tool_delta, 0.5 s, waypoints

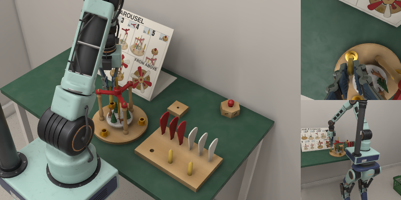R -150 952 1126, -1 100 1, 100 1 1, 13. Base. Camera 1061, 0 67 75, 100 0 0

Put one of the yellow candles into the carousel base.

R501502510499500500487 B500500500
